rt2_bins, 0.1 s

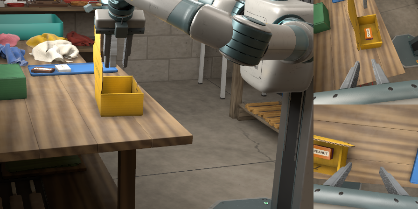R 588 -221 109, 0 1 -100, 7 -100 -1, 94. L 625 219 209, 0 -48 -88, -100 0 0, 40. Base. Camera 816 1655 549, -20 -93 -30, -98 20 3

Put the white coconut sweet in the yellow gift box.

0 137 112 127 128 128 131 68 128 128 128 128 128 128 175 128 128 128
